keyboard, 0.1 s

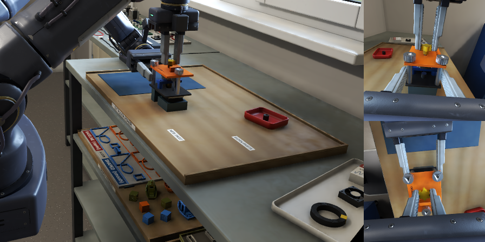R -5 274 1038, 0 100 1, 89 0 46, 21. L -22 325 1071, 45 13 -88, -89 0 -46, 65. Camera 405, 3 39 92, 100 -8 0

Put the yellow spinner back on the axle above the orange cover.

R> r4 z11 L> r1 z17
